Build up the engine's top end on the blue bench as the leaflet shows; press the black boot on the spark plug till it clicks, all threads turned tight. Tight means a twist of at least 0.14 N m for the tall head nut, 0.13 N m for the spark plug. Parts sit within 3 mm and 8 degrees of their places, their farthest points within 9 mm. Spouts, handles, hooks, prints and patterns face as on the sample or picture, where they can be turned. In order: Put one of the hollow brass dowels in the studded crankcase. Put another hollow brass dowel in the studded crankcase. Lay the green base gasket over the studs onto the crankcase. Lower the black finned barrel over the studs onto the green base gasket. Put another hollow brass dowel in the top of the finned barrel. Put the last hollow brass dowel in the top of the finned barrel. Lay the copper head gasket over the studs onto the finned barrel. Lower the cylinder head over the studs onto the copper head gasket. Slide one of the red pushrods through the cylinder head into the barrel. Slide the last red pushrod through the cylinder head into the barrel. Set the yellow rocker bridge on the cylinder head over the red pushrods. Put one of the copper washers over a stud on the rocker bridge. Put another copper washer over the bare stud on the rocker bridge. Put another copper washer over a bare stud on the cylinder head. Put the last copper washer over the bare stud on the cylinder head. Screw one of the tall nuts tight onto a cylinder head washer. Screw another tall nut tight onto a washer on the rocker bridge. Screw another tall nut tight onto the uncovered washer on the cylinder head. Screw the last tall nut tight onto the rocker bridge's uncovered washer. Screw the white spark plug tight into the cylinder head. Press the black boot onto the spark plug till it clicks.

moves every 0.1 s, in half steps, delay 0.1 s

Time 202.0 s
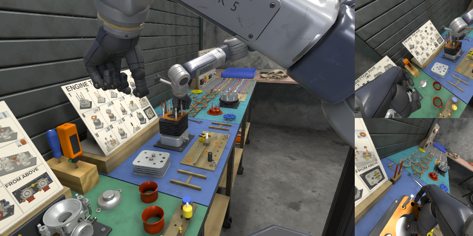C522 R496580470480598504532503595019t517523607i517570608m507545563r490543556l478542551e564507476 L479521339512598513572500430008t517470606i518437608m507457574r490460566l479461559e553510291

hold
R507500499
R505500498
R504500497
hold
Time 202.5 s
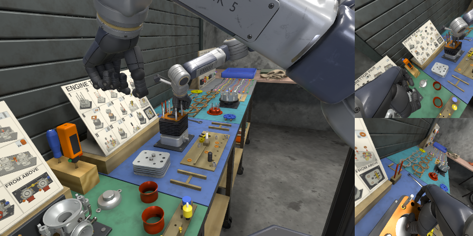C522 R496580470480598504532503595019t517523606i517570608m507545563r490543556l478542551e564507476 L479521339512598513572500430008t517470606i518437608m507457574r490460566l479461559e553510291

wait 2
R503500499500500500500t498510497
hold
R503500499498498495500
R503500499498498490500
R501500498496500489500
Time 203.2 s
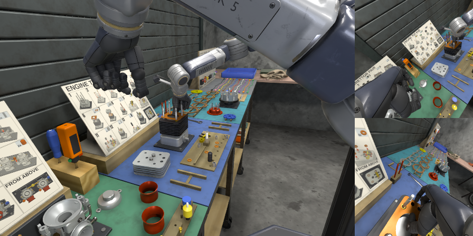C522 R496580470482598503531503595019t516524607i517570608m507545563r490543556l478542551e564508476 L479521339512598513572500430008t517470606i518437608m507457574r490460566l479461559e553510291

R501500498496500489500
R503500499497500492500
hold
R503500499499500497500
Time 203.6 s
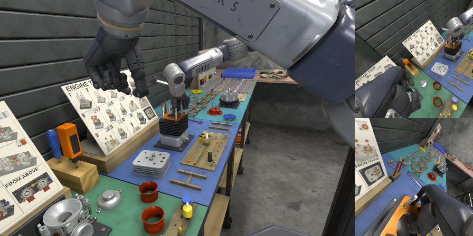C522 R496580470489599501531503595019t516524607i517570608m507545563r490543556l478542551e563507472 L479521339512598513572500430008t517470606i518437608m507457574r490460566l479461559e553510291

hold
hold
hold
R502500501
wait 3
R504498502
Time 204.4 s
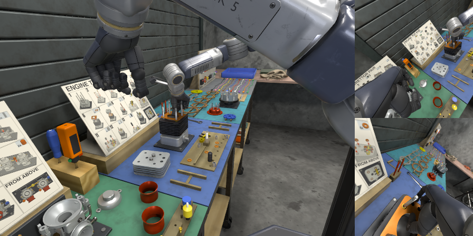C522 R496580470490599501531503595019t516524606i517570608m507545563r490543556l478542551e563507471 L479521339512598513572500430008t517470606i518437608m507457574r490460566l479461559e553510291

R503496504
R503494504
hold
R504494502
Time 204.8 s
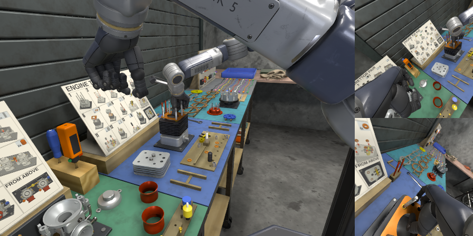C522 R496580470490599500531503595019t515524607i517570608m507545563r490543556l478542551e563507472 L479521339512598513572500430008t517470606i518437608m507457574r490460566l479461559e553510291

hold
hold
Rt500506498i502492497
Rt500504499i501495498
hold
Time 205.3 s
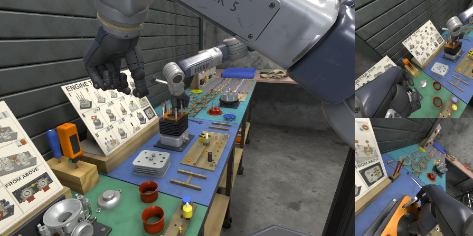C522 R496579470490599501531503595019t515524607i517570608m507545563r490543556l478542551e563507472 L479521339512598513572500430008t517470606i518437608m507457574r490460566l479461559e553510291

Rl500499501
R503500499t500504498r500500501
R503502499
hold
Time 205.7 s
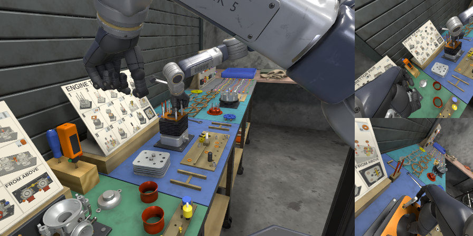C522 R496579470490599501531503595019t516524607i517570608m507545563r490543556l478542551e563507472 L479521339512598513572500430008t517470606i518437608m507457574r490460566l479461559e553510291

R504502502
R504504502
R504504502
Rt500505499i501494498
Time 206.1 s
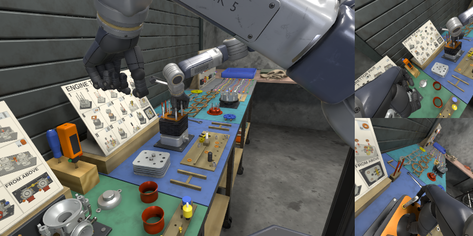C522 R496580470490599501531503595019t516524606i517570608m507545563r490543557l478541551e563507472 L479521339512598513572500430008t517470606i518437608m507457574r490460566l479461559e553510291

Rt500506498i501493497
Rt500507498i501492497r499500499
Rt500508498i501491497
Rt501509497i502490496l501501499
